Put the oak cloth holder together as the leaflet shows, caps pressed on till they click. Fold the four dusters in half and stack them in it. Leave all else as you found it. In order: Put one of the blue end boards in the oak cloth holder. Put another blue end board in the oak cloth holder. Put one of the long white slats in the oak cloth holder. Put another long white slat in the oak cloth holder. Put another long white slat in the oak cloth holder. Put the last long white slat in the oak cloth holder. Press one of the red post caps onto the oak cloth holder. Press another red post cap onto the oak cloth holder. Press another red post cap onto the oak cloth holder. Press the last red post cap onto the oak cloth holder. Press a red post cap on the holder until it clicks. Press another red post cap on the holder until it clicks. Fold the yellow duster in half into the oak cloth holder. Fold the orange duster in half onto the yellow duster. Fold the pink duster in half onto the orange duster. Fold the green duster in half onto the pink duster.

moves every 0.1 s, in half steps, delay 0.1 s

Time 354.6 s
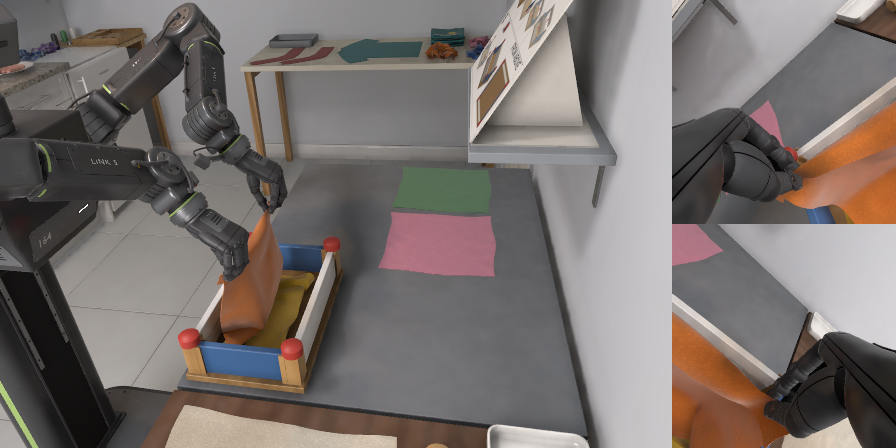C532 R450629430500600500597500475000t514529603i518540605m503538605r490538602l477540592e385555379 L459626476500600500401500513000t513467605i518457606m503456605r490461602l477460592e418555549

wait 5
R494492501500496500500 L494492501e497492497
R490486502500492500500 L489486501
R482476503500488500500 L482476503
R478470505500484500500 L477470507
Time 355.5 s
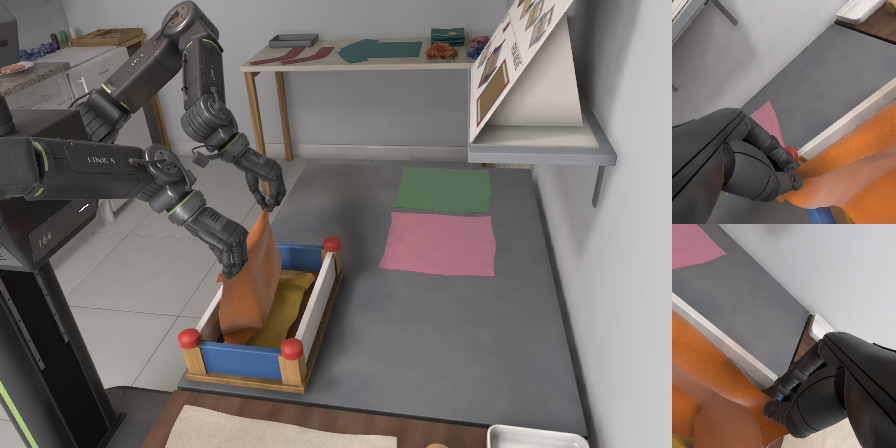C532 R449627430500600500597500477000t514529603i518540605m503538605r490538602l477540592e384554379 L458625476500600500401500513000t513467605i518457606m503456605r490461602l477460592e417554549

R476464504500482500500 L475466508499500502500
R478464505500480500500 L475464508
R478464505500480500500 L477464507
R478464505500480500500 L478464505500502500500
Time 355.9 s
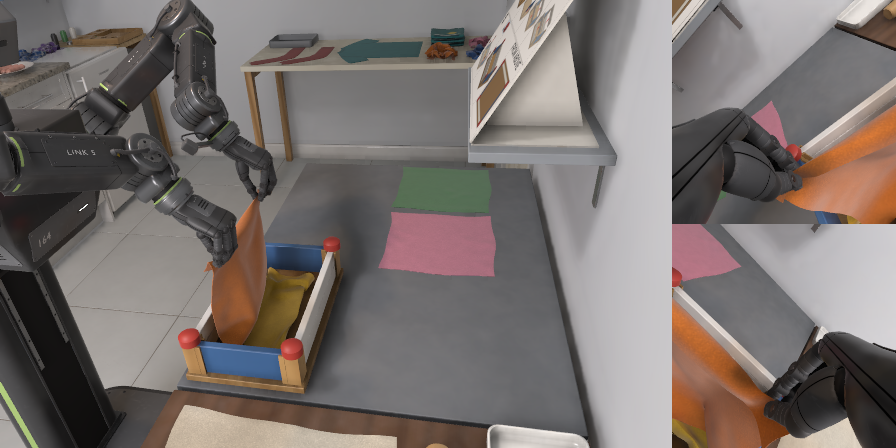C532 R445621431500600500599500489000t514529603i518540605m503538605r490538602l477540592e380553376 L454619478500600500401500513000t513467605i518457606m503456605r490461602l477460592e414552552

R478462505500480500500 L478462505
R481462505500480500500 L479462507502502501500e480484509
R483464505500482500500 L483464505502502501500
R485468503500484500500e482494491 L486470504500502500500
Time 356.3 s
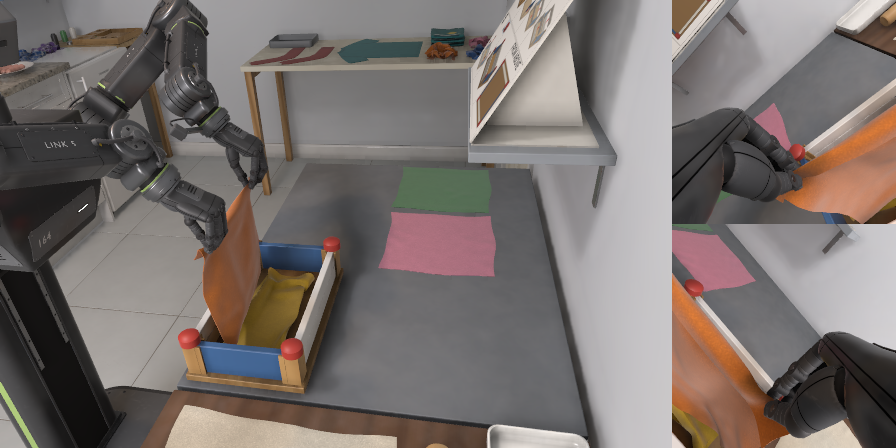C532 R442615432500600500600500501000t514529603i518540605m503538605r490538602l477540592e375552372 L451612479500600500401500515000t513467605i518457606m503456605r490461602l477460592e411550554

R489476501500488500500e487494494 L490476502500502500500
R493484502500492500500 L492482504
hold
R497496500
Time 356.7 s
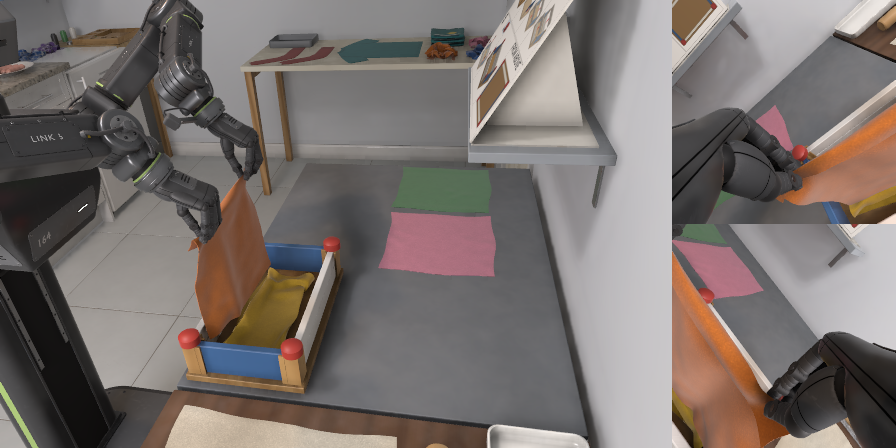C532 R440611432500600500600500508000t514529603i518540605m503537605r490538602l477540592e372551371 L449608479500600500401500516000t513467605i518457606m503456605r490461602l477460592e409548555

hold
hold
hold
hold
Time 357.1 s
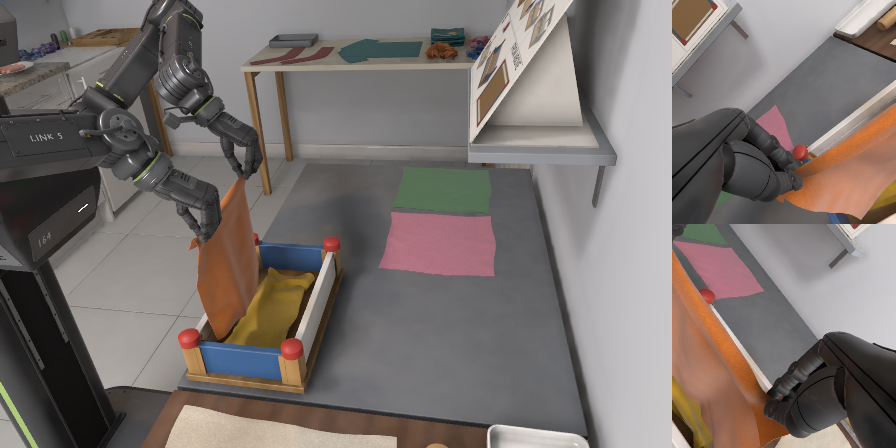C532 R440611432500600500600500508000t514529603i518540605m503537605r490538602l477540592e372551371 L449608479500600500401500516000t513467605i518457606m503456605r490461602l477460592e408548556

hold
hold
hold
hold
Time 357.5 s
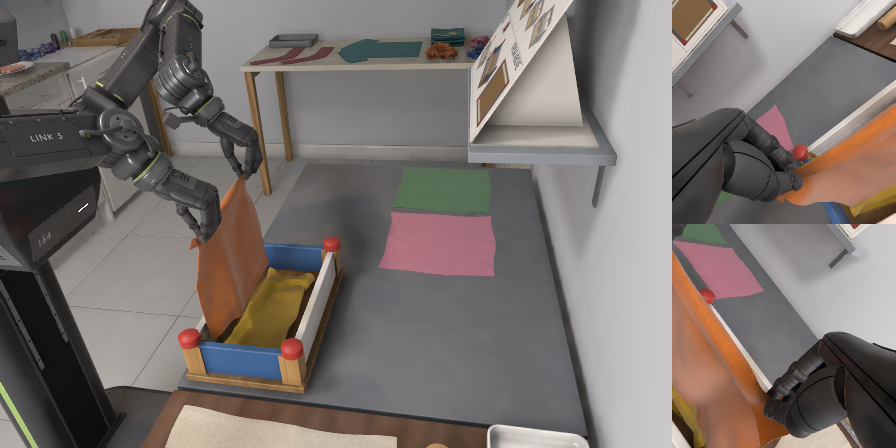C532 R440611432500600500600500508000t514529603i518540605m503537605r490538602l477540592e372551371 L449608479500600500401500516000t513467605i518457606m503456605r490461602l477460592e408548556

hold
hold
hold
hold
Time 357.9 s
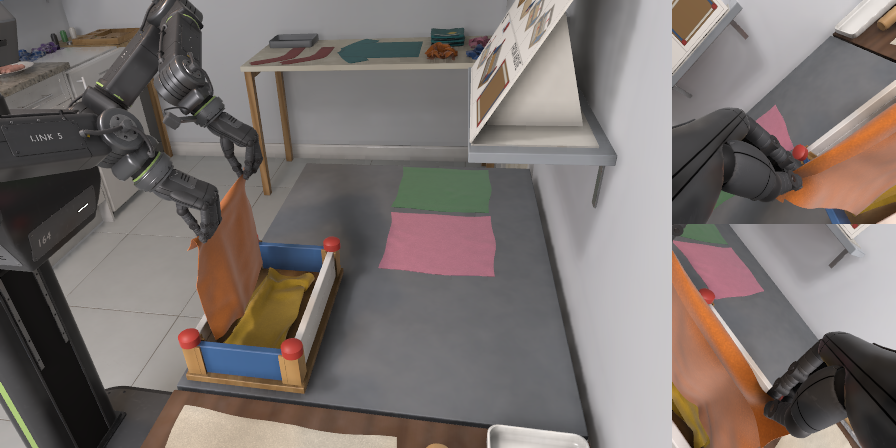C532 R440611432500600500600500508000t514529603i518540605m503537605r490538602l477540592e372551371 L449608479500600500401500516000t513467605i518457606m503456605r490461602l477460592e408548556

hold
hold
hold
hold
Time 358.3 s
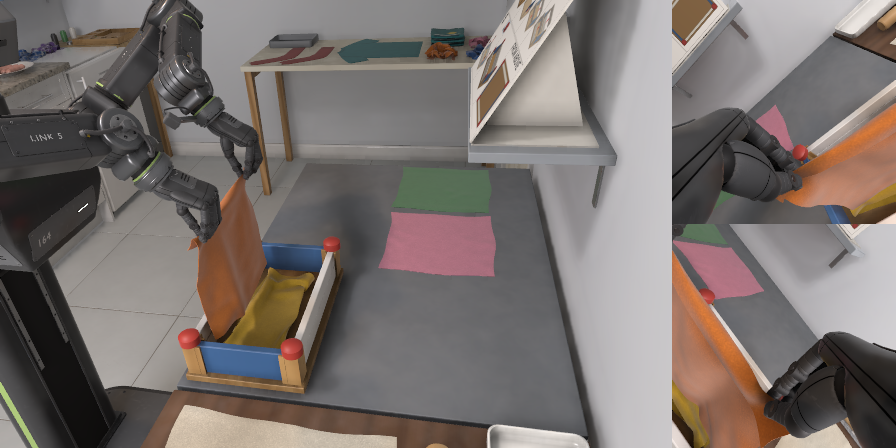C532 R440611432500600500600500508000t514529603i518540605m503537605r490538602l477540592e372551371 L449608479500600500401500516000t513467605i518457606m503456605r490461602l477460592e408548556

hold
hold
hold
hold
hold
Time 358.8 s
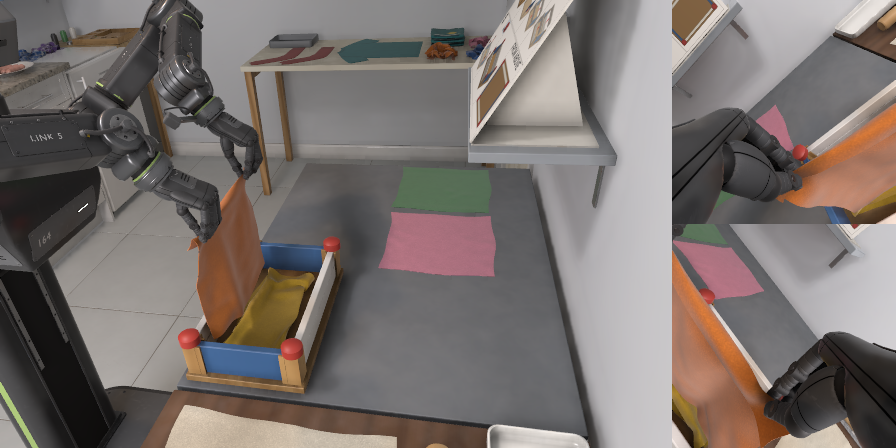C532 R440611432500600500600500508000t514529603i518540605m503537605r490538602l477540592e372551371 L449608479500600500401500516000t513467605i518457606m503456605r490461602l477460592e408548556

hold
hold
R496502499500496500500 L497500500
R494504498500492500500 L493500499500502500500
R493508497500486500500 L490502500500504500500
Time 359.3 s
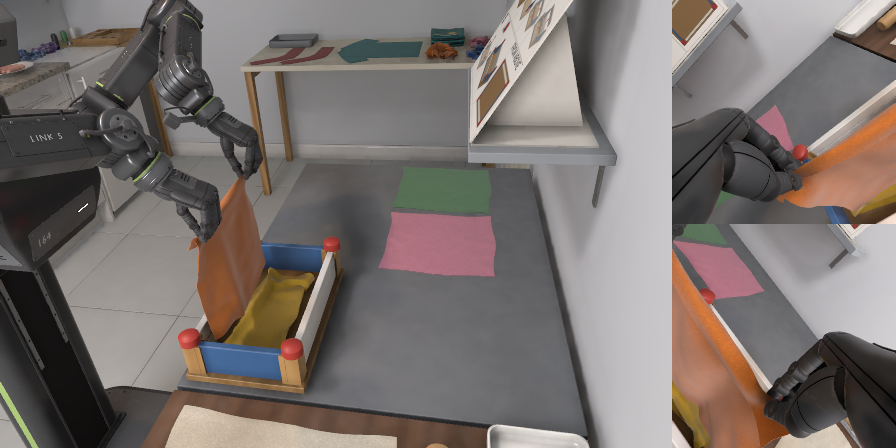C532 R440611432500600500600500509000t514529603i518540605m503537605r490538602l477540592e372551371 L449608479500600500401500516000t513467605i518457606m503456605r490461602l477460592e408548556

R493510497500482500500 L488502498
R491510498500482500500 L488502498500504500500
R491510498500484500500 L490502500
R493508499500486500500 L492502501
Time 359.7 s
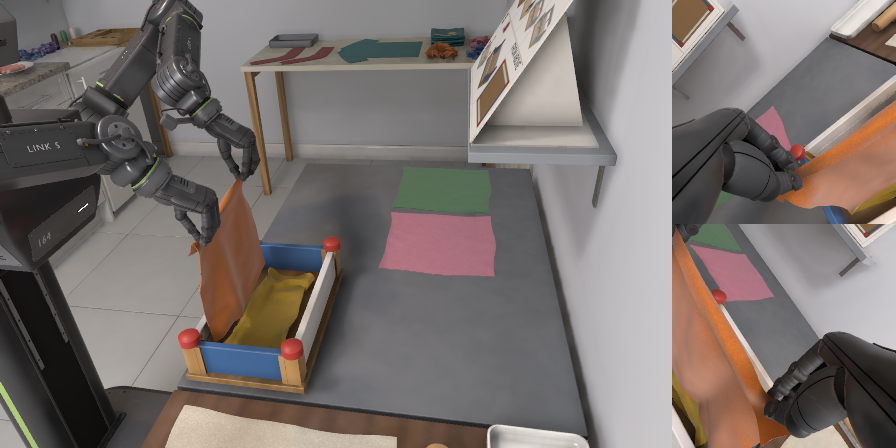C532 R439613432500600500598500518000t514529603i518540605m503537605r490538602l477540592e371554368 L448609479499600500402500518000t513467605i518457606m503456605r490461602l477460592e408548556

R494504498500490500500 L493500502498502499500
R496502499
hold
hold
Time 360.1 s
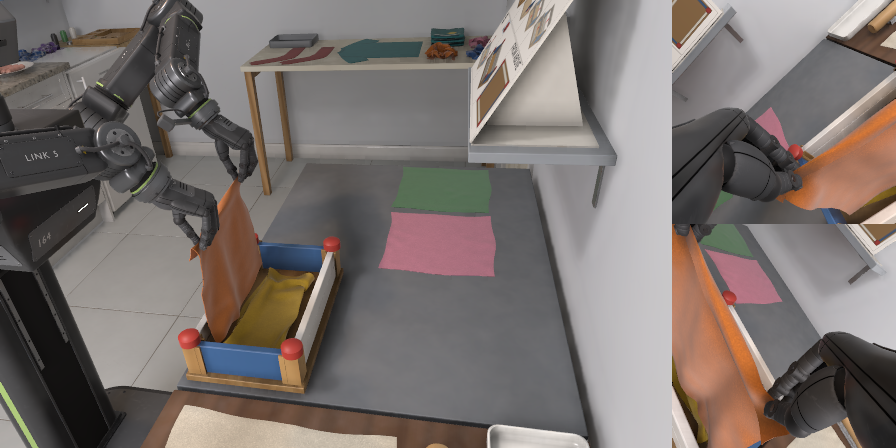C532 R438614432500600500597500524000t514529603i518540605m503537605r490538602l477540592e371555366 L447609479500600500402500519000t513467605i518457606m503456605r490461602l477460592e408548557

hold
hold
hold
hold
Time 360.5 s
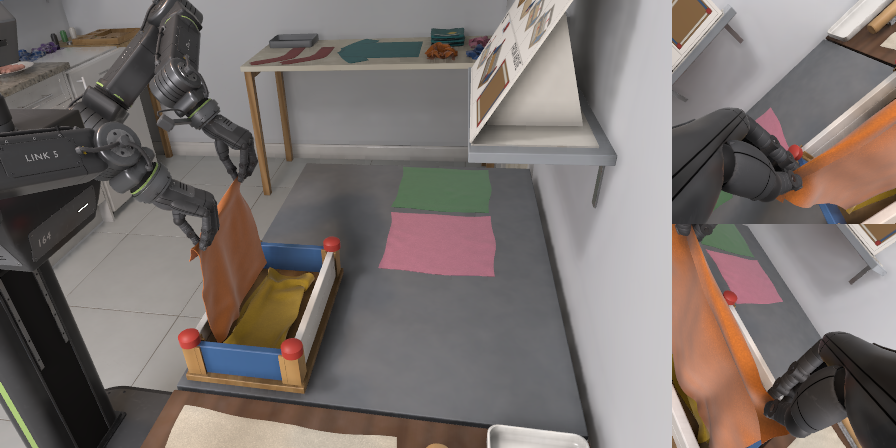C532 R438614432500600500597500525000t514529603i518540605m503537605r490538602l477540592e371555366 L447609479500600499402500519000t513467605i518457606m503456605r490461602l477460592e408548557

hold
hold
hold
hold
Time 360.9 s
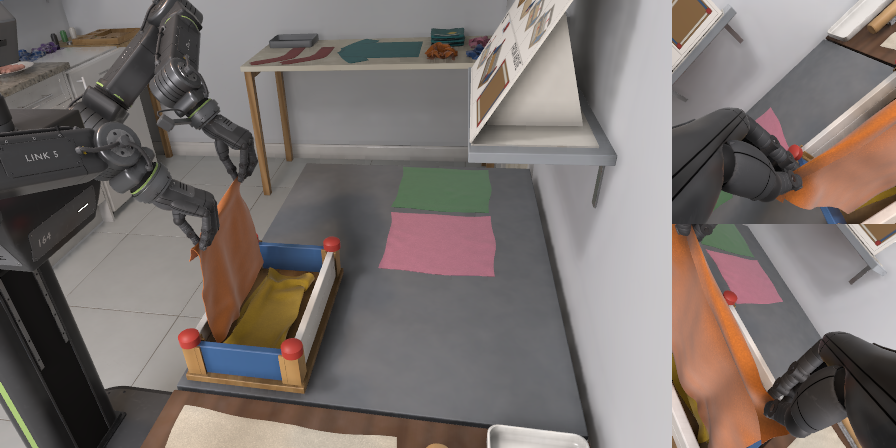C532 R438614432500600500597500525000t514529603i518540605m503537605r490538602l477540592e371555366 L447609479500600499402500519000t513467605i518457606m503456605r490461602l477460592e408548557

hold
R498502499 L497502500
R497506500 L496508502
R496514499 L493514502503498500500
R497518500500498500500 L495518503
R501520498 L499520502
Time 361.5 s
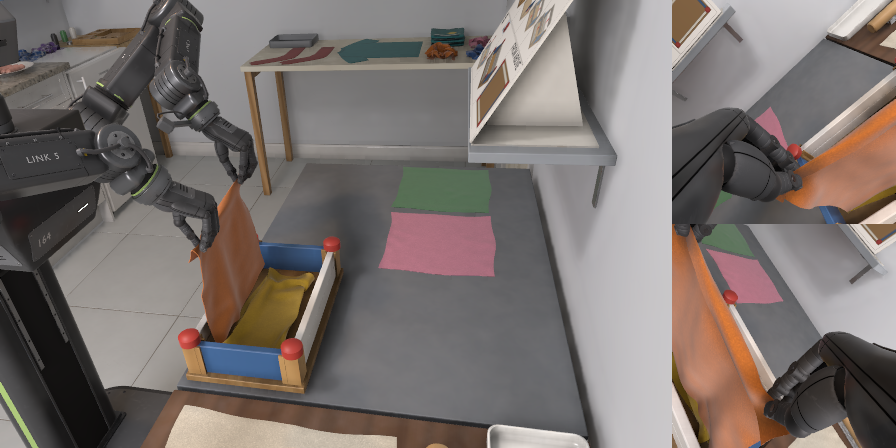C532 R438615432500600500597500525000t514529603i518540605m503537605r490538602l477540592e371556366 L446611479500600500402500519000t513467605i518457606m503456605r490461602l477460592e409549556

R504522498 L504522501
R508520496498502499500 L510520500
R512520497 L514518498
R515518497498504499500e514502508 L517516498
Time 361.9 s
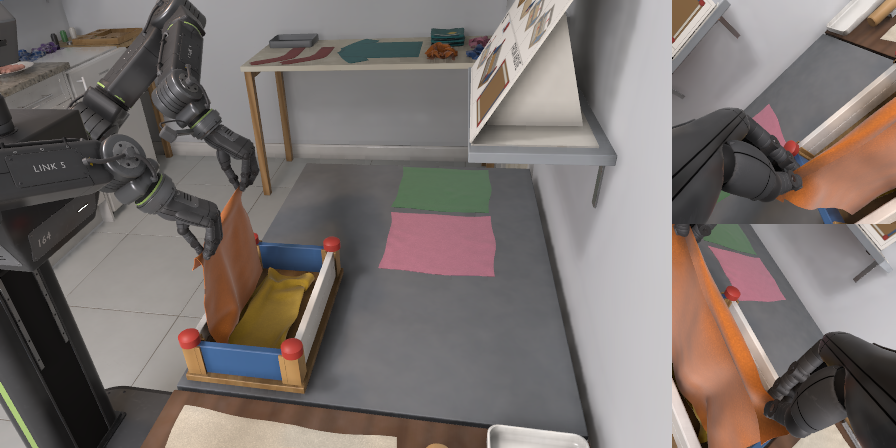C532 R439618431500600500597500525000t514529603i518540605m503537605r490538602l477540592e373557366 L447614479500600501402500518000t513467605i518457606m503456605r490461602l477460592e410550555

R517518495500504500500e514502508 L517518498
R518518494500506500500 L520520498
R519520495500506500500 L522520498
R522522495498506499500 L525522497e513508487
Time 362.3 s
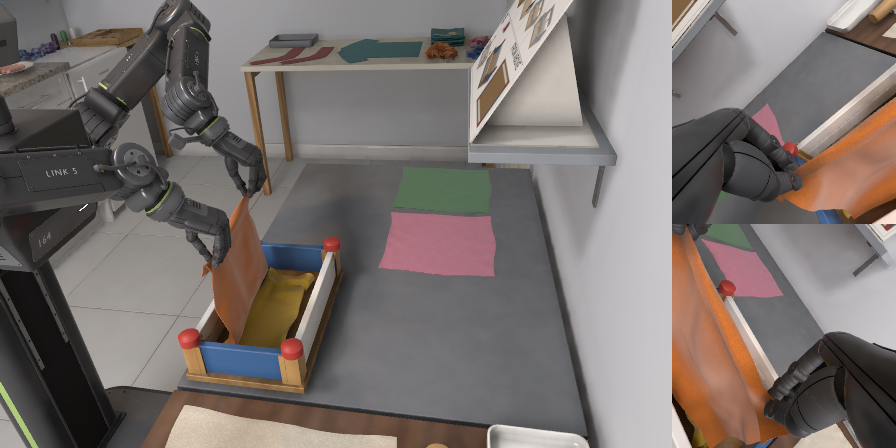C532 R442622431500600500597500522000t514529603i518540605m503537605r490538602l477540592e375558368 L450618478500600501402500518000t513467605i518457606m503456605r490461602l477460592e413551554

R522524495500508500500 L525524497
R522526495500508500500 L525524497
R522526495500508500500 L522524498
R524526496498508499500 L524524499
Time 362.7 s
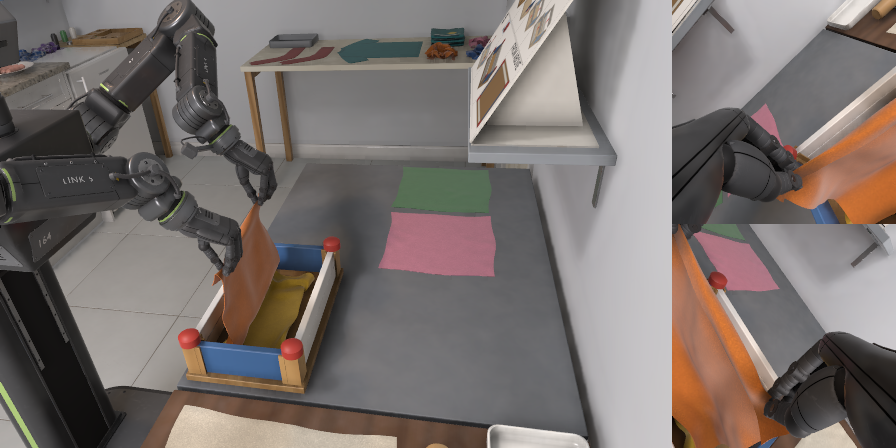C532 R447627430499600500598501518000t514529603i518540605m503537605r490538602l477540592e379560369 L455622477500600501402499518000t513467605i518457606m503456605r490461602l477460592e415553551

R524524496500508497500 L525524497500502497500e522528495
R524526496500508497500 L525526497e527538498
R525528494500508497500 L527528496
R525530494500508497500 L528530497
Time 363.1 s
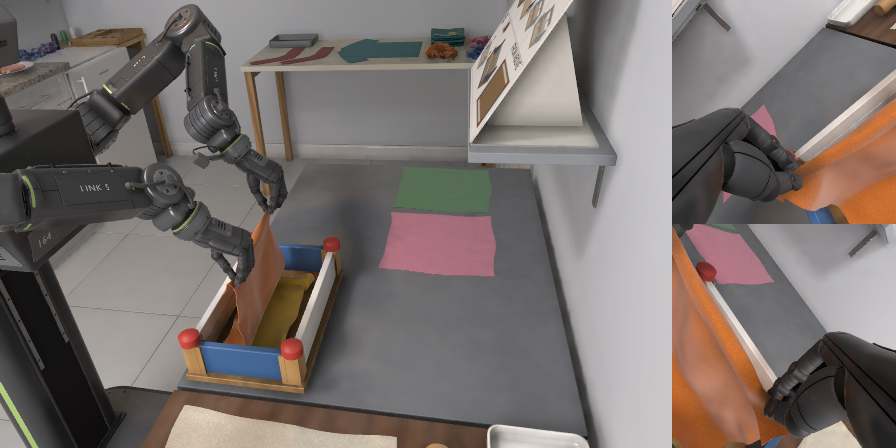C532 R451631429500600500599500513000t514529603i518540605m503538605r490538602l477540592e382562371 L460627476500600501402500519000t513467605i518457606m503456605r490461602l477460592e419557550

R526530493500508497500 L529530495
R526530493500508497500 L529530495
R528530494500508497500 L529530495500500497500
R528530494e523536503 L529530495
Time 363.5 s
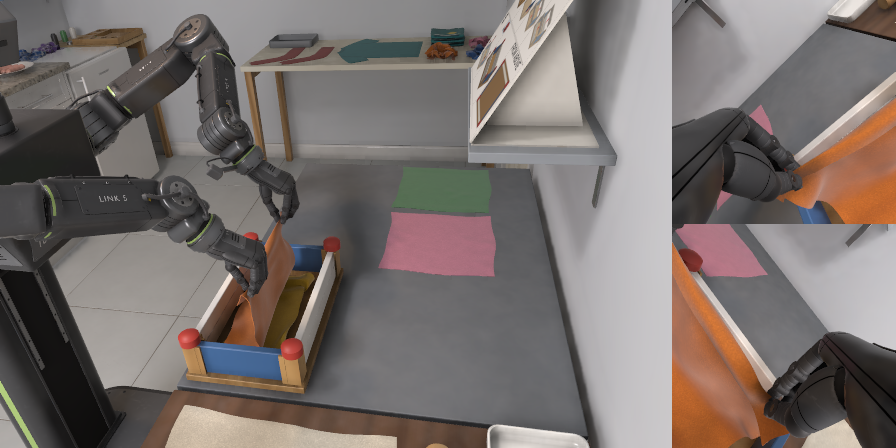C532 R456636428501600500600499509000t514529603i518540605m503538605r490538602l477540592e387565373 L465632475500600501402500519000t513467605i518457606m503456605r490461602l477460592e422562548

R528530494500506497500e522538502 L529530495500500497500
R526530493500508497500 L529530495500502497500e519534489
R526530493500508497500 L529530495e520542498
R528530494500508497500 L528532497498500496500
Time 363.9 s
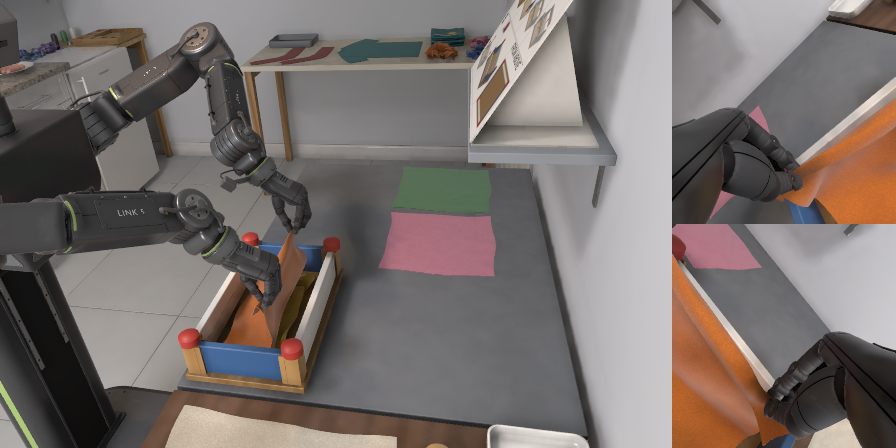C532 R461642427502600500600498505000t514529603i518540605m503538605r490538602l477540592e390571373 L470638474501600501402501519000t513467605i518457606m503456605r490461602l477460592e425566546

R527530496500506497500 L528532497
R525526494500506497500 L525528497500500497500
R519522495500506497500 L522524498
R514516496 L517516498
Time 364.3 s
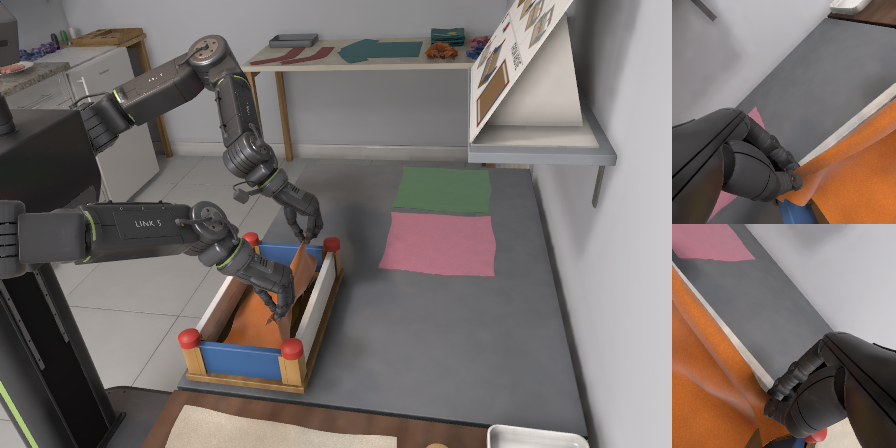C532 R467648426503600499600497500000t514529603i518540605m503538605r490538602l477540592e394575376 L476644473503600500402503520000t513467605i518457606m503456605r490461602l477460592e428572545

R510512498 L511512499
L506506499
R501502498500502500500
hold
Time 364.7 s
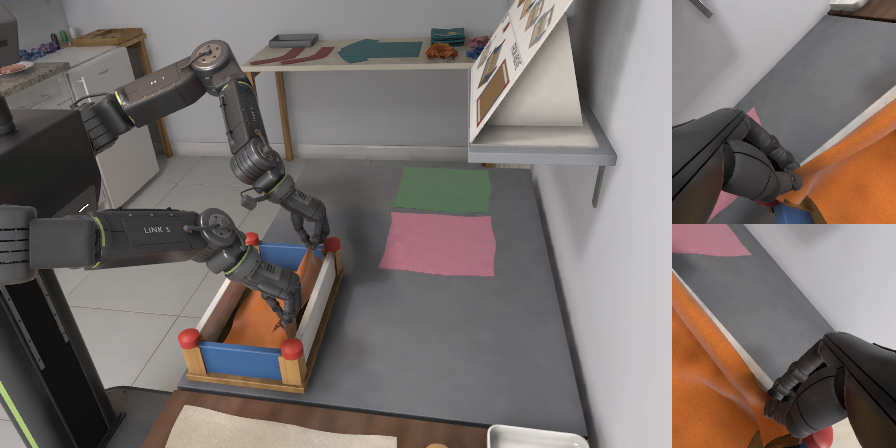C532 R469650426503600499600497498000t514529603i518540605m503538605r490538602l477540592e395577377 L479647473503600500402503520000t513467605i518457606m503456605r490461602l477460592e429574543

hold
hold
hold
R492502501500500497500 L493502502498500499500
R485506503499500494500 L485508503
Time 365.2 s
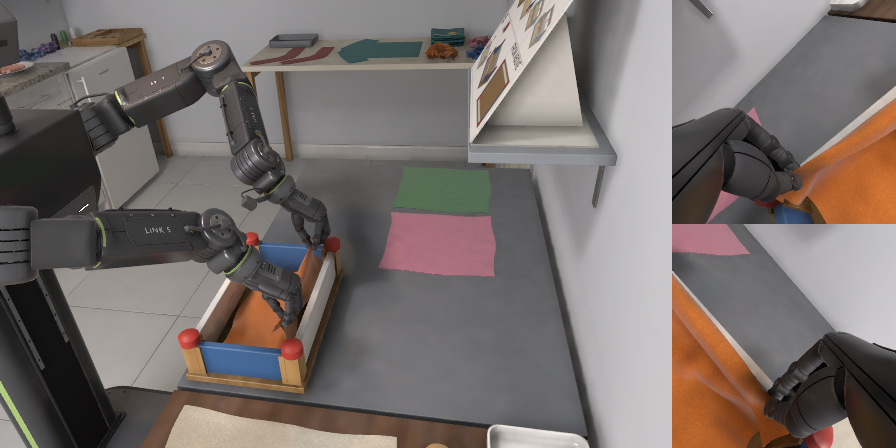C532 R469651425503600500600497497000t514529603i518540605m503538605r490538602l477540592e395577377 L479647473503600500402503520000t513467605i518457606m503456605r490461602l477460592e429574543

R476510504500502490500 L475514506
R469512506500502490500 L467520506
R465514505502504488500 L464524507
R465516505500504487500 L464524507500502500500
